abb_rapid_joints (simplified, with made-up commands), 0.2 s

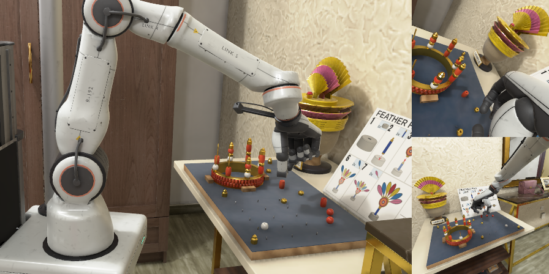R joints -12 3 113 -121 -52 109, 554 227 105, 10 2 -99, 39 92 6, 12, tips 24 43 155, 25 90 156, 9 62 105, -14 57 93, -30 56 84. Torso joints 367. Camera 378 -963 527, -4 96 -27, 100 6 6
MoveAbsJ [-11.6,3.4,113.2,-121.0,-51.5,108.5], v10, fine, tool0;
g_MoveTo 12.0;
Set_thumb [24.4,42.8,155.0];
Set_index [24.6,90.3,156.4];
Set_middle [8.8,62.0,105.4];
Set_ring [-13.8,57.2,93.5];
Set_little [-30.0,56.0,84.0];
Set_torso [367.0];

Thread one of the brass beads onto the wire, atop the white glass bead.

MoveAbsJ [-12.2,5.3,111.3,-126.7,-49.7,118.2], v150, fine, tool0;
g_MoveTo 11.7;
Set_thumb [24.5,42.9,155.0];
Set_index [24.3,90.2,156.3];
Set_middle [8.7,62.0,105.3];
Set_little [-29.7,56.0,84.2];
